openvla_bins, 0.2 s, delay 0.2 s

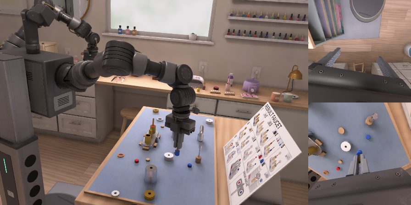R 96 172 976, -5 93 36, 79 26 -56, 7. L -393 -203 1563, -6 93 36, -89 -21 39, 110. Base. Camera 619, 6 -93 -36

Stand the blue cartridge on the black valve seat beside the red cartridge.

105 111 150 128 128 128 0 128 128 128 128 128 128 255 128 128 128
